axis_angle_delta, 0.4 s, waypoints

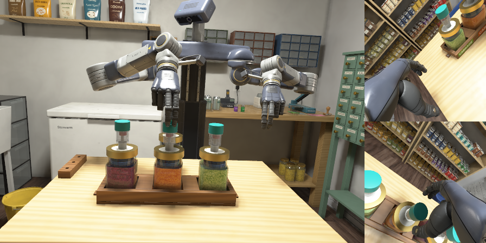R 583 -122 1057, 0 0 -100, 100 1 0, 74, tips 15 2 124, 24 91 125, 6 91 125, -10 41 60, -22 40 55. L 419 221 1023, 0 0 -100, -97 26 0, 85, tips 15 3 124, 24 -96 126, 7 -97 125, -10 -40 66, -22 -39 59. Base. Camera 1277 -132 1187, -98 6 -19, 5 100 5

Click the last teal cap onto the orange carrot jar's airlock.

right position: -5.1 -1.7 2.0; rotation: 0.08 1.00 0.05 0.1; gripper: 8.5; thumb: 0.0 -0.5 0.0; index: 0.0 0.6 0.0; middle: 0.0 0.7 0.0; ring: 0.0 -0.1 0.3; little: 0.1 -0.1 0.3
left position: 0.0 -0.1 -0.1; rotation: 0.61 0.24 0.76 0.6; thumb: 0.0 0.0 0.0; index: 0.0 -0.1 0.0; middle: 0.0 0.0 0.0; ring: 0.0 0.0 0.0; little: 0.1 0.0 -0.1
base: 0.0 0.0 0.0
